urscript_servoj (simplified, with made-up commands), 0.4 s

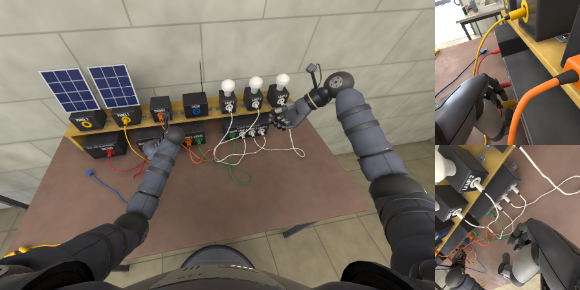R joints 44 37 -26 83 86 -95 97, 565 -181 231, -17 95 -26, 28 -20 -94, 7, tips 18 31 106, 18 63 108, 6 44 74, -10 41 66, -21 39 59. L joints 23 3 -17 81 -35 -100 120, 574 279 28, 39 11 -91, 26 -97 0, 8, tips 18 -31 106, 18 -63 108, 6 -44 74, -10 -40 66, -21 -39 60. Torso joints 772. Base. Head 0 53. Camera 125 0 656, 61 0 -80, 0 -100 0
right: servoj([0.7765, 0.6527, -0.4506, 1.4455, 1.4934, -1.6590, 1.6974])
right: rq_move(236)
right: set_thumb([0.018, 0.031, 0.106])
right: set_index([0.018, 0.063, 0.108])
right: set_middle([0.006, 0.044, 0.074])
right: set_ring([-0.010, 0.041, 0.066])
right: set_little([-0.021, 0.039, 0.059])
left: servoj([0.3959, 0.0529, -0.2911, 1.4088, -0.6112, -1.7508, 2.0998])
left: rq_move(234)
left: set_thumb([0.018, -0.031, 0.106])
left: set_index([0.018, -0.063, 0.108])
left: set_middle([0.006, -0.044, 0.074])
left: set_ring([-0.010, -0.040, 0.066])
left: set_little([-0.021, -0.039, 0.060])
set_torso([0.772])
set_base([0.000, 0.000, 0.0000])
set_head([0.0005, 0.9199])

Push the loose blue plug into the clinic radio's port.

right: set_middle([0.006, 0.044, 0.075])
left: servoj([0.4487, 0.1844, -0.4731, 1.4096, -0.4143, -1.8249, 2.2336])
left: rq_move(235)
left: set_thumb([0.018, -0.030, 0.107])
left: set_little([-0.021, -0.039, 0.059])
set_base([0.000, 0.000, -0.0006])
